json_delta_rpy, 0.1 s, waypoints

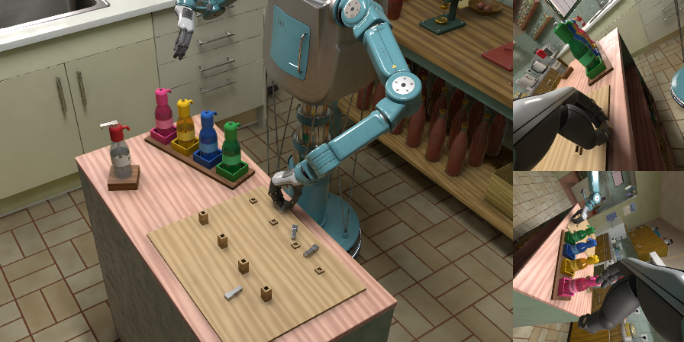R 438 -172 1110, 47 2 -88, 34 92 20, 67, tips 15 6 124, 21 88 126, 4 87 126. L 429 423 905, -1 0 -100, -53 85 1, 12, tips 15 -30 124, 24 -59 125, 7 -57 125. Base. Camera 1218 1477 2098, -42 -65 -63, -84 55 0

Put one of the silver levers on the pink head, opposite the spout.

{"right": {"position": {"x": 0.5, "y": 0.2, "z": 0.4}, "rotation": {"roll": -0.3, "pitch": 0.1, "yaw": 0.2}, "thumb": {"thumb_x": 0.0, "thumb_y": 0.2, "thumb_z": 0.0}, "index": {"index_x": 0.5, "index_y": -0.2, "index_z": 0.0}}, "left": {"position": {"x": 8.4, "y": -5.5, "z": 20.0}, "rotation": {"roll": 0.0, "pitch": -0.1, "yaw": 0.0}, "grip": 0.00, "thumb": {"thumb_x": 1.0, "thumb_y": -8.0, "thumb_z": -1.8}, "index": {"index_x": -0.3, "index_y": 2.4, "index_z": -0.8}, "middle": {"middle_x": 0.0, "middle_y": 3.2, "middle_z": -1.5}}, "base": {"forward": 0.0, "left": 0.6, "turn_left": 0.0}}
